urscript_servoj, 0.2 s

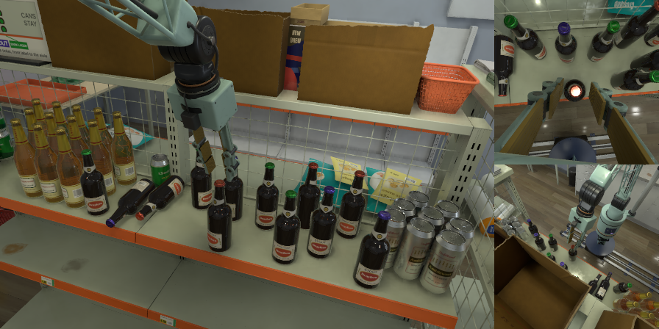R joints 35 12 107 -3 43 9, 607 -424 1234, 23 -21 -95, -68 -74 0, 52. Torso joints 91. Base. Camera -146 -315 1668, 85 -20 -49, -21 -98 4
servoj([0.6150, 0.2118, 1.8665, -0.0579, 0.7527, 0.1621])
rq_move(179)
set_torso([0.091])
set_base([0.000, 0.000, 0.0000])

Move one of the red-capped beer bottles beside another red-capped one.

servoj([0.6138, 0.2287, 1.9044, -0.0631, 0.6969, 0.1696])
rq_move(178)
set_base([0.000, 0.000, -0.0002])
